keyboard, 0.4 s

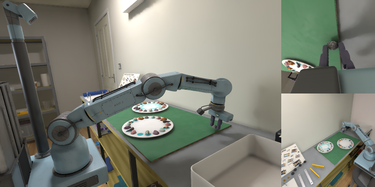R 341 340 735, -9 98 16, 48 19 -86, 25. Camera 1221, -2 20 98, 100 9 0

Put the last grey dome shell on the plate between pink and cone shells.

> a56 r29 k1 e3 x10
